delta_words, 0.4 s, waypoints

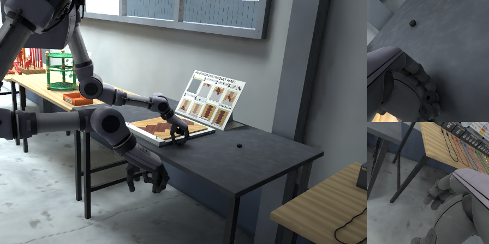R -71 468 846, 0 100 0, 97 0 22, 56, tips 15 11 124, 24 82 125, 5 82 125, -11 40 66, -27 38 59. L 21 590 1523, 0 100 0, -97 0 -23, 18, tips 15 -30 124, 22 -62 125, 5 -64 125, -11 -40 61, -27 -38 56. Base. Camera 613, 2 30 95, 100 -7 0

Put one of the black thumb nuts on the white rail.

R right 0 tipaway 0 close 1t500500500i500500500m500499500r500500500l500500500 L left 16 up 36 away 11 ccw 9 close 14t501488497i500506498m500507498r500500497l500500498 B500500500
